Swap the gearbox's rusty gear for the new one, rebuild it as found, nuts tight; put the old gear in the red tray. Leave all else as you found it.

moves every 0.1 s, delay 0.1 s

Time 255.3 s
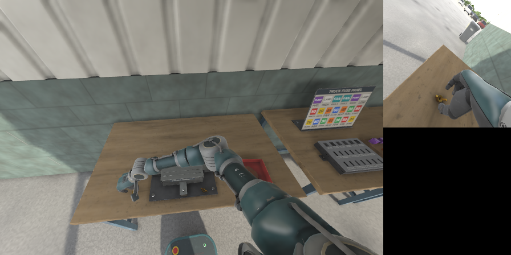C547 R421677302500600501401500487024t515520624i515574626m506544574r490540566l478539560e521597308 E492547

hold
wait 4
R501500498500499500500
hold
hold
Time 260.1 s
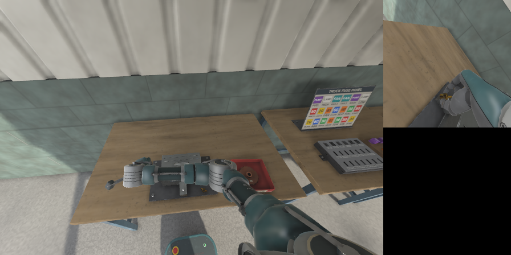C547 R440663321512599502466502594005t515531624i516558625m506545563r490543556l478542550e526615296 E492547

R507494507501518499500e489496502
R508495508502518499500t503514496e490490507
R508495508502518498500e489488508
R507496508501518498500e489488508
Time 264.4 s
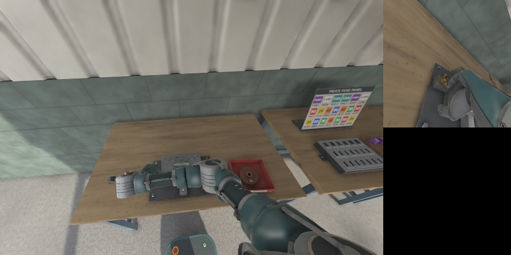C547 R447670315516599498516500599029t515517624i514579625m506543574r490540566l478540559e518614295 E492547

R483500501i501494500
R486500508
R489500512i501498500l501499500
R494500515
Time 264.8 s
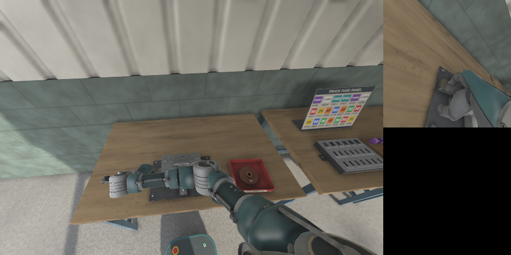C547 R441670318516599498516500599026t515517624i515572625m507543574r490540566l478539560e513612294 E492547

R499500515i501502500
R507500514i501504500
R513500511i500505500e511496509
R516500505i499506500
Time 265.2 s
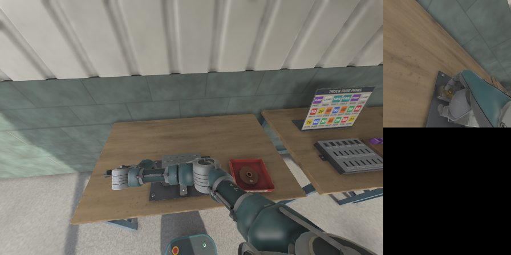C547 R443670323516599498515500599025t515517624i516571625m507543574r490540566l479539560e515611297 E492547

R517500500i499507500
R517501493i498507500
R515501488
R510500484i498501500
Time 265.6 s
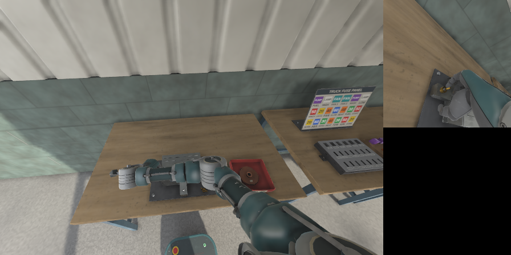C547 R449670321516599498515499599030t515517624i515581625m507543574r490540566l479539560e521612297 E492547

R504500482i499498501
R497500483i499496501
R490500485i500494500
R486500490i500493500
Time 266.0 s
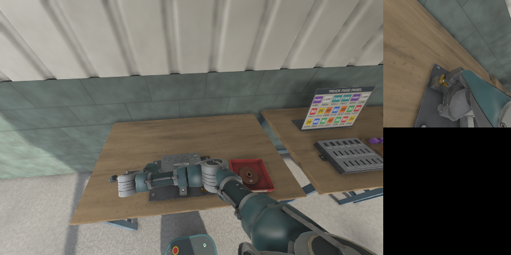C547 R448670315516599498515499599031t515517624i513582626m507543574r490540566l479539560e520614295 E492547

R484500496i501492500
R484500502i502493500
R485500507i502494500
R489500512
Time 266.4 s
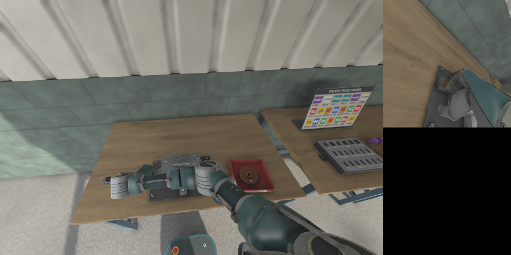C547 R442670316516599498516500599026t515517624i514573625m507543574r490540566l479539560e514613294 E492547

R494500515i501499500
R501500515i501502500e500493507
R506500514i501504500
R513500511i500505500
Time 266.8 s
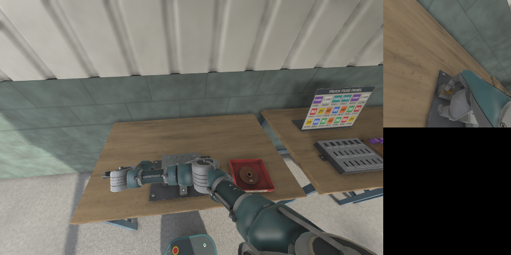C547 R442670322516599498515500599025t515517624i516570625m507543574r490540566l479539560e513610296 E492547

R516500505i500507500
R517500499i499507500
R517501493i498507500
R515501488i498505500
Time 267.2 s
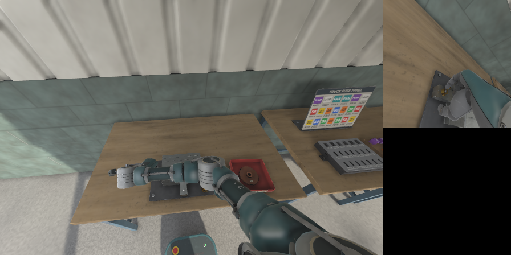C547 R447670323515599498515500599028t515517624i517578625m507543574r490540566l479539560e520611297 E492547

R510501484
R503500483i498499500
R497500484i499496501
R495500489i499494501
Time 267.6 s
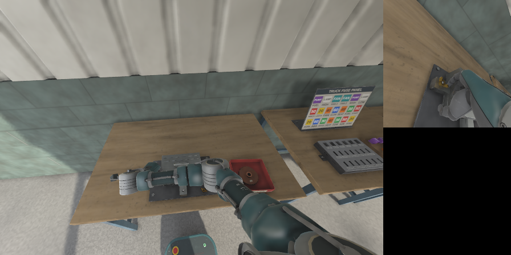C547 R449670317516599498515499599031t515517624i514583625m507543574r490540566l479539560e521614296 E492547

Ri500492500
Ri501492500
R500500499
R499500499i502495500
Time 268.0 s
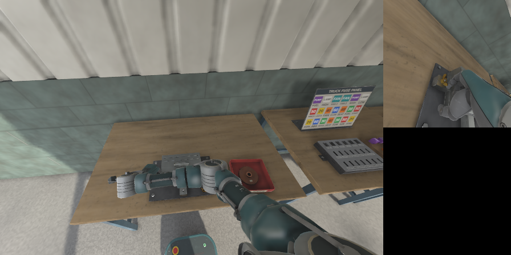C547 R448670316516599498515500599028t515517624i514577626m507543574r490540566l479539560e520614295 E492547

R494500496
R488500493i501496499
R485500496
R484500502
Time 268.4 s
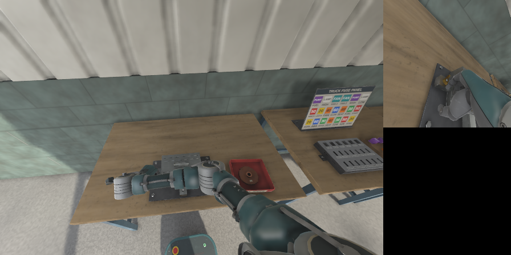C547 R445670315516599498516500599027t515517624i515574625m507543574r490540566l479539560e516614294 E492547

R487500508i501499500e487493501
R490500512i501501500e490492503
R495500515i501502501
R500500515i501504501
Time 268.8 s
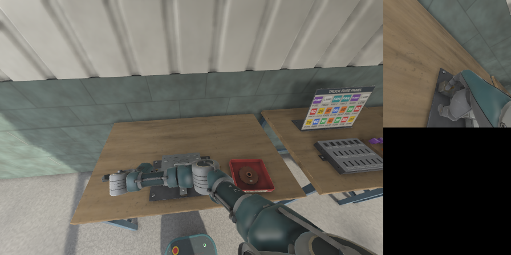C547 R441671319516599498515500599025t515517624i515572625m507543574r490540566l479539560e512611295 E492547

R507500513
R513500510i500505500
R516500504i499506500
R518500499i499507500
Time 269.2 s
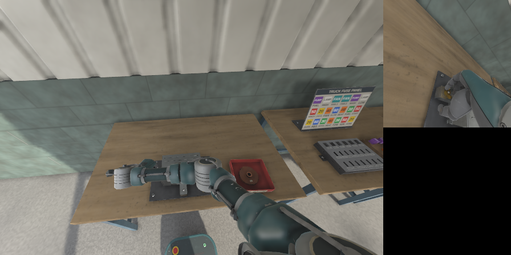C547 R444670324516599498515500599026t515517624i517573625m507543574r490540566l479539560e517611297 E492547

R517500492i498506500
R514501488i498504500
R508500486i498500500
R503500485
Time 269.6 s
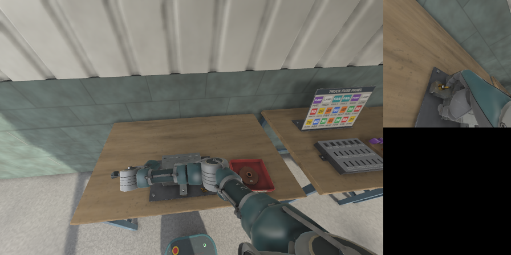C547 R449670320516599498515499599031t515517624i515584625m507543574r490540566l479539560e521613296 E492547

R499500486i499495500e498501499
R497501487i499491500
R495500489i499488500
R494500490i500486500
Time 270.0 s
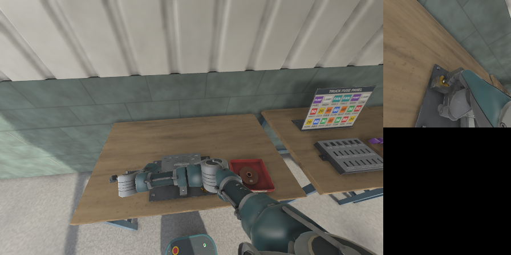C547 R449670316516599498515499599032t515517624i513585625m507543574r490540566l479539560e521613296 E492547

R495500492i501485500
Ri503483499
Ri503481499
Ri503480498
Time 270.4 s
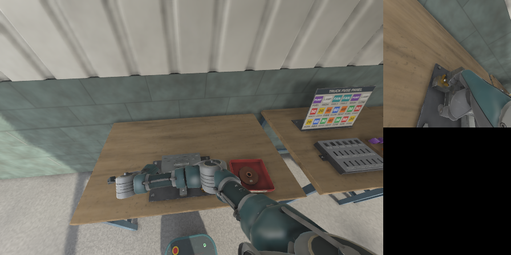C547 R448670315516599498516499599032t515517624i513584626m507543574r490540566l479539560e519613295 E492547

Ri503479498
Ri504478498
Ri504478497
Ri504478497
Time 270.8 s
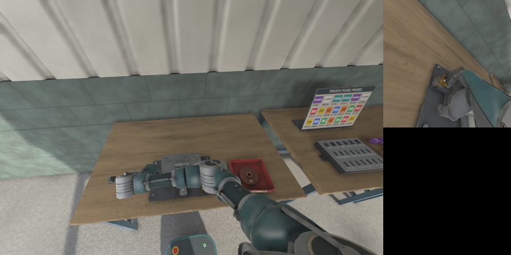C547 R448670316516599498516499599030t515517624i514581626m507543574r490540566l479539560e519613295 E492547

Ri503478496
Ri503478496
Rt500499500i503483497
R498500496t500501500i502494500
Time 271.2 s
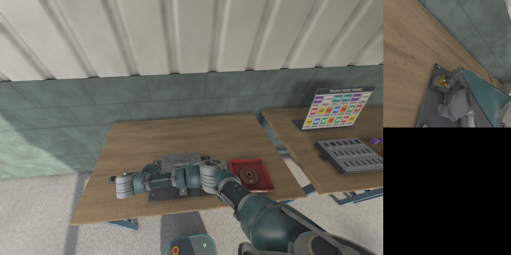C547 R448670315517599498517499599028t515517624i514577625m507543574r490540566l479539560e519614295 E492547

R501499502t501513498i502486498m500500499r500500498l500501499
R502498506t503529493i504472493m500500497r500500497l500500498
R502497508t504542484i506459484r500500497l501500497
R500494506t499490502i499508502m500500502r500500501l500500501
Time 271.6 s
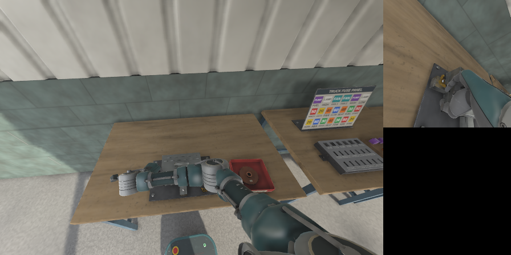C547 R450670319516599498516500599000t517542619i518552619m507543571r490540564l479539558e522613297 E492547

R501492503t498478506i497522506m500500502
R504482499500501500500m500500502l500500502
R510469497501502501500i499512502m500500501r500500501e510492510
R524467493501504502500i500503500e522494511
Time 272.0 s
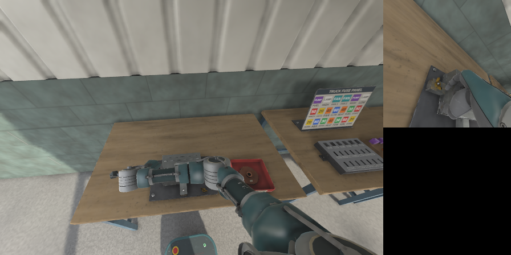C547 R452662319515599498517499599023t515521625i515574625m507543574r490540566l479539559e524611299 E492547

R541478489501506502500e537501506
R552488487501508503500i500499500e547503502
R555493486501509503500e549490510
R555497485501509503500e548478515
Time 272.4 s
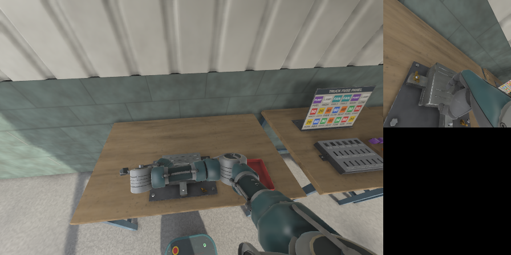C547 R471655314510599499527499596024t515520625i515574625m507543574r490540566l479539559e542610302 E492547

R555499485501509503500e548478511
R554500485500509503500e550486500
R554502485500509503500e552493490
R554505485501509503500e553495483
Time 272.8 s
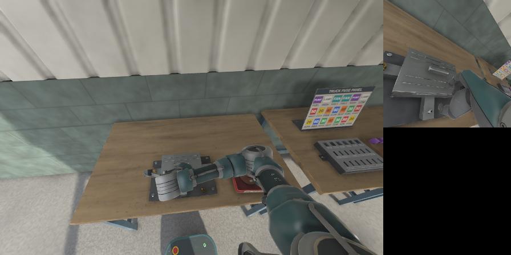C547 R495655308504600499539499592024t515520625i515574626m507543574r490540566l479539559e564603303 E492547

R554509485501508503500e553494479
R544520487501507502500e543497478
R529534492501505501500e527503481
R514539495e511507486
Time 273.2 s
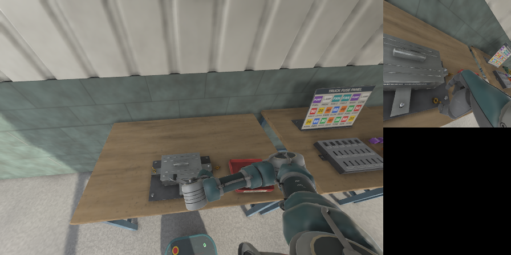C547 R513664304500600500549499587024t515520625i515574626m507543574r490540566l479539559e580602295 E492547

R504535498e502508491
R499523499
R499510499
hold
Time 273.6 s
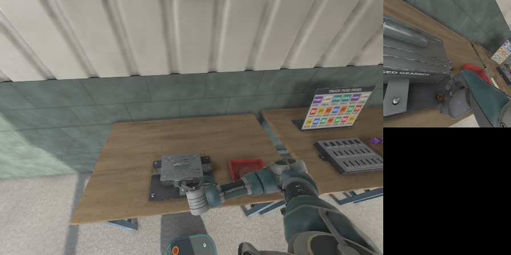C547 R514675304501600500549499587024t515520625i515574626m507543574r490540566l479539559e581605292 E492547

hold
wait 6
R498500499
hold
hold
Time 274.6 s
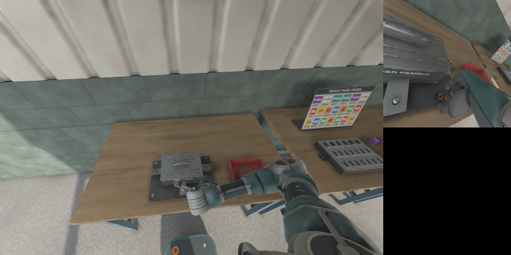C547 R514675304501600500549499587024t515520625i515574626m507543574r490540566l479539559e581606292 E492547

R499501499t500501500i500499500
R499511499t500506500i500495500
R499520499i500495500
R498518499t500505500i500495500
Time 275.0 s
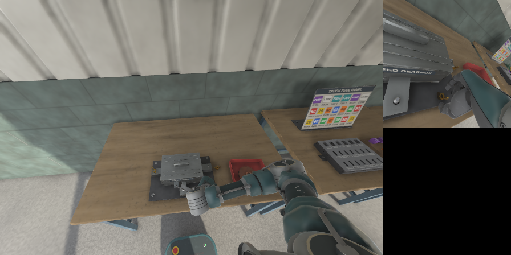C547 R514679304501600500549499587018t515524625i515570626m507543574r490540566l479539559e580607291 E492547

R499510499t500505500i500494500
R499504499t500505500
Rt500505500i500494500
Rt500505500i500494500
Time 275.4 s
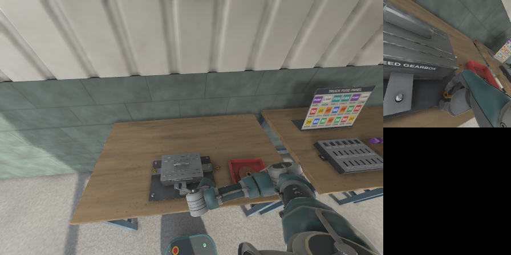C547 R514682304500600500549500587011t515528625i515565626m507543574r490540566l479539559e579608291 E492547

Rt500506500i500494500
Rt500506500i501494500
Rt500507499
Rt501507498i501494498
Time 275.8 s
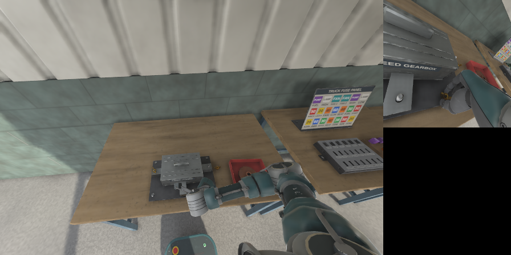C547 R514681304500600500549500587006t515531625i516560626m507543574r490540566l479539559e579608291 E492547

Rt501512496i501489496m500500497r500500497l500500498
R500498499t502515495i502485494l501500497
R500493499m500500497r500500497
R500478499t501514496i502487496m500500497r500500497l501501497e504491506
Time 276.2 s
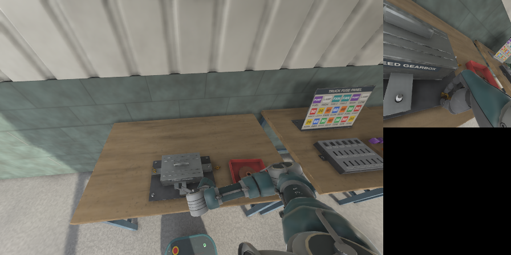C547 R514679304501600500549499587003t515532625i516558625m507544571r490540563l479539557e580608290 E492547

R499464499t501509498i501492498m500500497r500500497e506486509
R497456499t501508498i501493498m500500497r500500497l500500498e505486509
R494456499t501510497i501491497m500500497r500500497l500500498e500489509
R480467498t502511497i502489497m500500497l500500498e484499512
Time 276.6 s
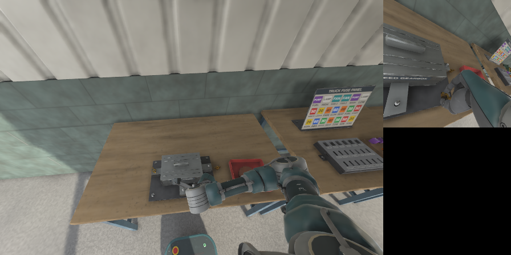C547 R513663304500600500549499587004t515532625i516559626m507544568r490540560l479540554e581603294 E492547

R463480496499501500500t502513496i502488496m500500497r500501498l500501498e462500523
R453490495t502514496i503486495m500500497e445490535
R453496496t501515495i502485494r499501498l500501499e442483535
R460504496t502514496i502487495m500501498l500501499e453493519
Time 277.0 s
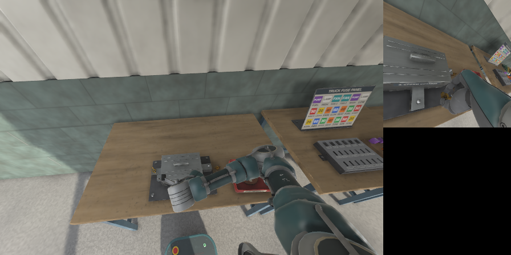C547 R496658302501600500550500587003t515533625i516558626m507544564r490541557l479541552e560600306 E492547

R470510496t502515495i502486495r499501499e467504505
R484511496l500501499
R494509498t501511497i501490497r500502499
R499505499t501507498i500493498
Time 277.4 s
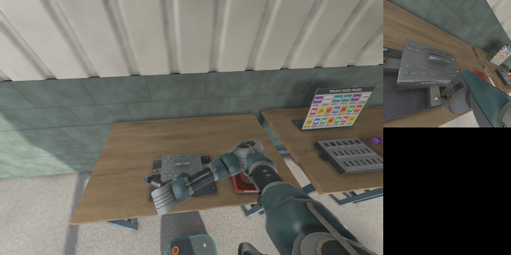C547 R488662302501600500550500587004t515533624i516559626m507545563r490542556l478542551e551601307 E492547

Rm500500501r500501501l501499501
Rr500500502
Rm500500502r500499502
hold
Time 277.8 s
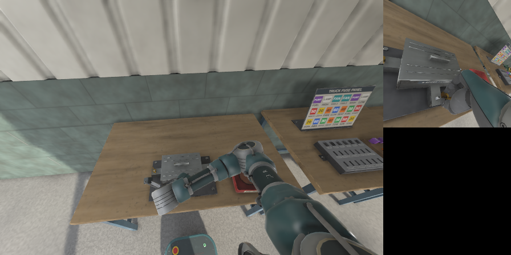C547 R488662302501600500550500587004t515533624i516559626m507545565r490542558l479541552e551602307 E492547

hold
R499500499
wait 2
R498509501
R498517502
R498516501
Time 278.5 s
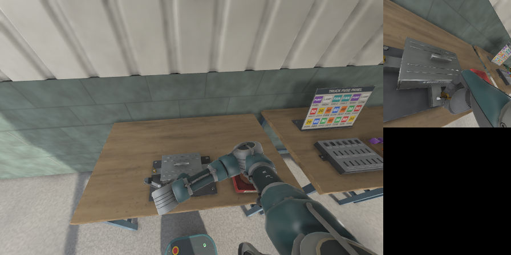C547 R488666302501600500550500587005t515533624i516559626m507545565r490542558l479541552e551603306 E492547

R499511500t501507498l500500501
R499508499501500500500
R500508499
R499506499
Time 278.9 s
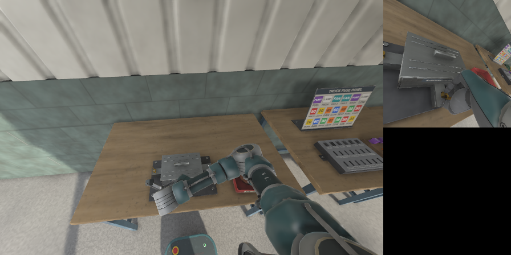C547 R487670303501600500550499587005t515532624i516559626m507545565r490542558l478541553e551605305 E492547

R499505499
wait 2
Rt501509498i502491497
Rt501507499i501493498
Rt501505499i501494498
Rt500502500i500498500
R500500499t500500499i500501500
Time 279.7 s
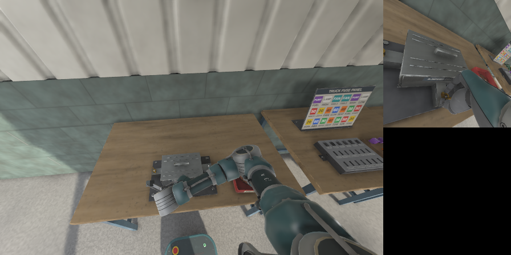C547 R487671303501600500550499587005t515532625i516559626m507545565r490542558l478541553e551605305 E492547

Rt500499500i500501500e499497502
Rt500498500i500502500
R499498499t500498500i499503500
R499496498t500494499i499508499m500500501r500500501l500500501
R500496494t500490499i499511499m500500502r500499504l500499504
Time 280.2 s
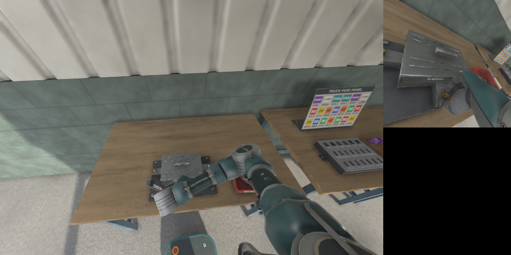C547 R488671302501600500550500587009t515529625i515562626m507545565r490542558l478541553e551604305 E492547

R500497490t500487500i500513500m500498505r500499505
R501498488t500492500i500509500r500499505l501499504
R502498487m499500505r500499503l501499503
R501499484m499500504r500500502l500500502
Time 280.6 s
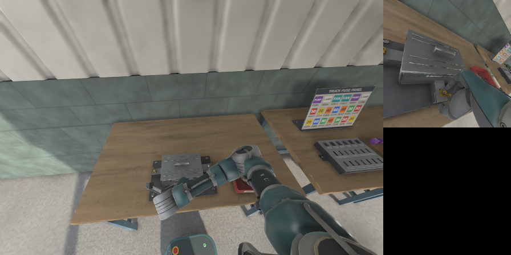C547 R488670298501600500550499587027t515518624i515576625m507543571r490541564l479539558e551606304 E492547

R499500481r500500502l500500501
R494500481m500500502e489505497
R490501483e482499503
R486500489i500496500e480497505
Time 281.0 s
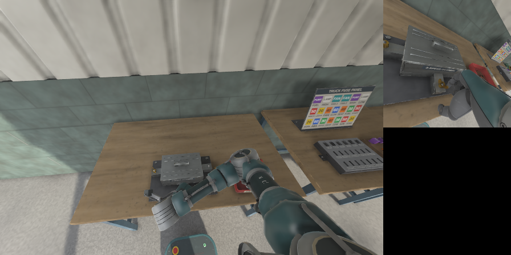C547 R487670292501600501550499587029t515517624i515580625m506543574r490541566l478539559e546608303 E492547

R483500495i501495500e482498503
R483500502i501494500e486497502
R485500508
R490500513i501496500
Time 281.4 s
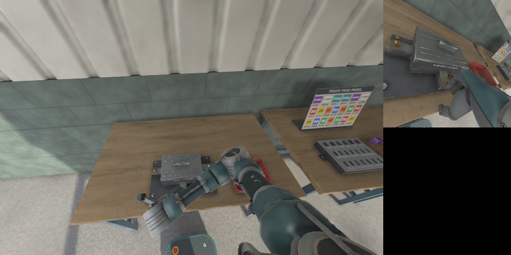C547 R481670291501600500550499587028t515517624i515576625m506544574r490541566l478539559e540607305 E492547

R495500515
R501500515i501500500
R506500514i500502500
R511500510500500500500i500504500
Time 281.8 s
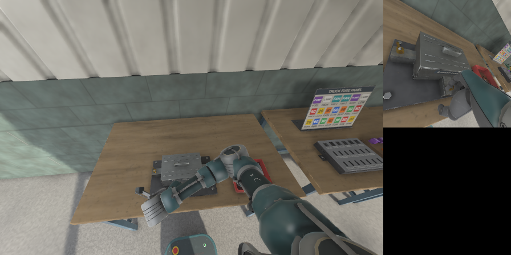C547 R480670297501600500550499587025t515517624i516571625m506544574r490541566l478539559e542605306 E492547

R514500505i500506500
R516500498i499507500e513495502
R515500492i499508500
R511501487i498506500
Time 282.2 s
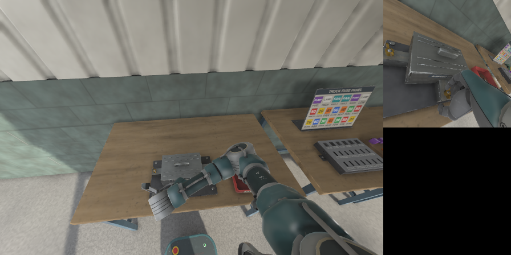C547 R486670299500600500550500587027t515517624i516575625m506544574r490541566l478539559e547603307 E492547

R507501483i498504501
R502500481
R496500481i499497500
R490500485i500494500
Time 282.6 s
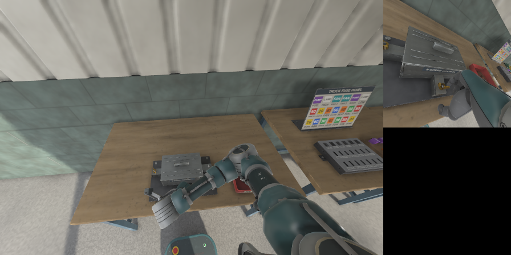C547 R487670292500600500550499587031t515517624i514583626m506544574r490541566l478539559e546606305 E492547

R485501490i500492500
R483500497i501492500e484502500
R483500503i501492499e486499502
R486500509i501493499e491496503
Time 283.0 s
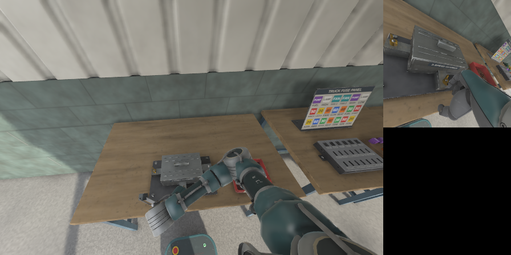C547 R482670291501600500550499587029t515517624i514579626m506544574r490541566l478539559e540607304 E492547

R490500512
R496500515i501498500
R501500515
R507500513i501502501
